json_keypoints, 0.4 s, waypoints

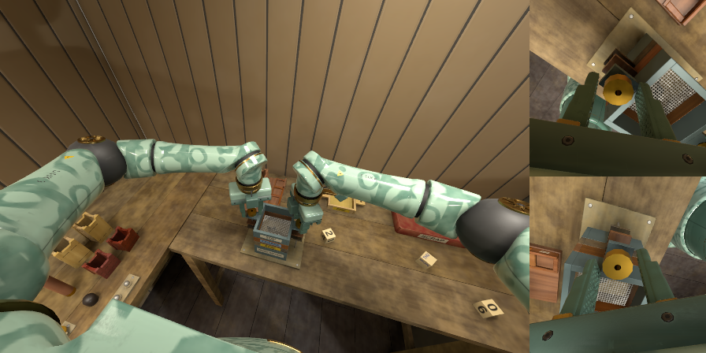R 438 9 1024, 0 0 -100, -88 -48 0, 40. L 437 160 1022, 0 0 -100, 45 -89 0, 40. Base. Camera 104 23 1534, 68 19 -71, 28 -96 0
{"right": {"points": [437.3, 8.3, 1144.0, 464.0, 23.2, 1024.1, 411.0, -5.5, 1023.9]}, "left": {"points": [436.9, 159.9, 1142.0, 450.9, 133.5, 1021.9, 423.8, 187.4, 1022.1]}, "base": [0.0, 0.0, 0.000]}

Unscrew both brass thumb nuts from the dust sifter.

{"right": {"points": [437.0, 8.3, 1143.5, 457.4, 0.1, 1023.5, 417.5, 17.1, 1023.4]}, "left": {"points": [437.3, 160.0, 1141.8, 428.8, 140.5, 1021.8, 447.1, 179.8, 1021.9]}}
